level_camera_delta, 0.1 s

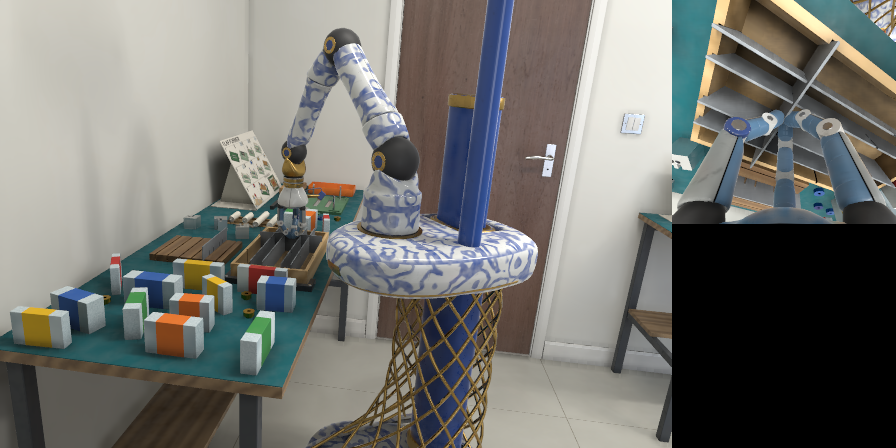R -107 475 1491, 1 100 2, -15 3 -99, 0, tips 0 -8 146, 6 5 145, -5 5 146. Base. Camera 1342, 1 28 96, 100 -5 0

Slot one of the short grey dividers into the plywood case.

R500500499500500500514t500517490i482489487m518488486 B500500500
